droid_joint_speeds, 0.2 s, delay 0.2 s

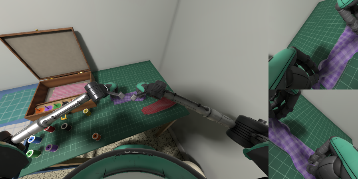R joints 37 39 -60 119 21 -68 46, 431 -35 69, 5 5 -100, 92 39 6, 0, tips 15 38 125, 21 52 126, 4 50 125, -12 47 122, -28 49 109. L joints 23 46 -45 127 17 -74 47, 426 123 78, 5 1 -100, -98 19 -5, 0, tips 16 -43 123, 21 -57 125, 5 -55 125, -13 -52 122, -28 -54 109. Torso joints 301. Base. Head 0 48. Camera 108 0 549, 61 0 -79, 0 -100 0

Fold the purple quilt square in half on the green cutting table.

[0.09, -0.06, 0.06, 0.02, 0.05, -0.10, -0.01, 1.00, 0.000, 0.000, 0.000, 0.000, 0.000, 0.000, 0.000, 0.000, 0.000, 0.000, 0.000, 0.000, 0.000, 0.000, 0.000, 0.10, -0.02, 0.06, 0.02, 0.04, -0.13, -0.03, 1.00, 0.000, 0.000, 0.000, 0.000, 0.000, 0.000, 0.000, 0.000, 0.000, 0.000, 0.000, 0.000, 0.000, 0.000, 0.000, 0.000, 0.000, 0.000, 0.00, 0.00, 0.00]
